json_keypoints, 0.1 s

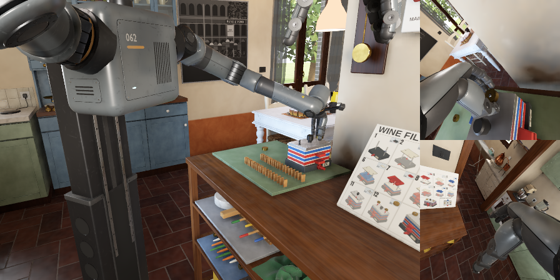R 554 -145 522, 0 0 -100, 100 0 0, 96, tips 17 -13 122, 29 106 123, 6 107 125, -18 107 121. L 511 672 144, 0 3 -100, 3 -100 -3, 35, tips 17 -21 124, 26 -73 125, 6 -73 125, -15 -69 121. Base. Camera 569 -581 499, -42 86 -30, 90 43 -3
{"right": {"points": [554.2, -145.0, 641.6, 496.1, -145.0, 521.6, 612.1, -145.0, 521.5], "thumb": [16.9, -12.7, 121.9], "index": [29.1, 106.0, 123.5], "middle": [5.6, 107.0, 124.6], "ring": [-18.0, 106.8, 121.1]}, "left": {"points": [510.1, 668.2, 263.6, 511.5, 644.3, 142.8, 509.6, 699.4, 144.5], "thumb": [16.8, -21.4, 123.7], "index": [25.9, -72.7, 125.1], "middle": [5.6, -73.4, 124.8], "ring": [-14.5, -68.9, 120.7]}, "base": [0.0, 0.0, 0.000]}

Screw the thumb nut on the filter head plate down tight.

{"right": {"points": [554.0, -145.1, 641.6, 495.9, -145.1, 521.7, 611.9, -145.0, 521.6]}, "left": {"points": [510.1, 668.3, 264.4, 511.6, 645.4, 143.7, 509.7, 698.5, 145.3], "thumb": [16.8, -21.8, 123.7], "index": [25.8, -71.2, 125.1], "middle": [5.6, -71.2, 124.9], "ring": [-15.0, -70.9, 120.7]}}
